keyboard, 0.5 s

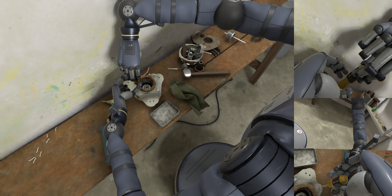R -61 590 474, -2 100 3, -3 2 -100, 15, tips 15 29 124, 24 58 125, 7 60 125, -10 40 58, -22 41 53. L -67 634 473, 71 7 70, 70 3 -71, 29, tips 15 -25 124, 24 -69 126, 6 -69 125, -10 -41 62, -21 -39 57. Base. Camera 783, -3 85 53, 100 3 0

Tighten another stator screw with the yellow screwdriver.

R> e10 x14 ring 0 1 -1 little 0 0 -1 L> ring 0 0 3 little 0 0 1
